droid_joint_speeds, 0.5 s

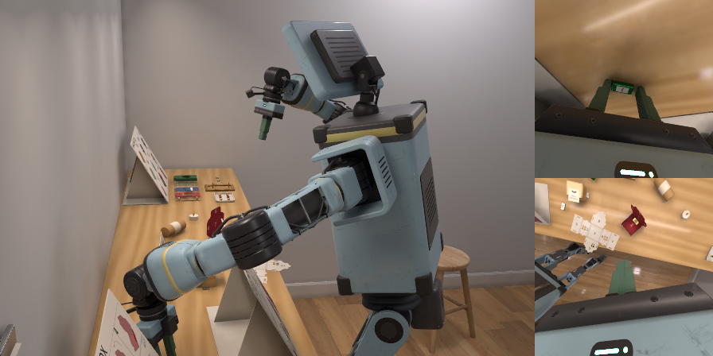R joints 103 54 -60 106 -80 105 -2, 447 -262 392, 14 21 -97, 84 -55 0, 0. L joints 80 74 -97 84 -90 74 11, 349 540 14, -24 -1 -97, 3 -100 0, 44. Torso joints 496. Base. Camera -260 1497 789, 35 -90 -28, -93 -37 3

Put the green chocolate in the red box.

[0.00, 0.00, 0.00, 0.00, 0.00, 0.00, 0.00, 1.00, 0.01, 0.02, 0.01, 0.02, 0.00, 0.01, 0.00, 0.72, 0.000, 0.000, 0.000, 0.000]
